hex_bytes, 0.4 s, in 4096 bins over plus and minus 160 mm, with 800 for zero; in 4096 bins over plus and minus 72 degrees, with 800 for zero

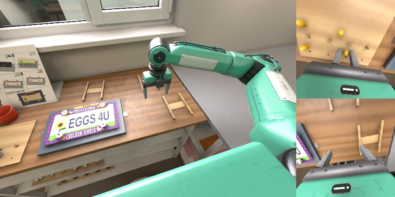R 38 407 396, 0 100 1, 96 -1 27, 92. L -611 504 144, 0 100 1, 96 -1 28, 26. Base. Head -16 48. Camera 524, 0 75 67, 100 0 0

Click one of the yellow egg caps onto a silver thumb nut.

80080080080080080029A8077FB7FF7FB8087FFEF2800800800800800
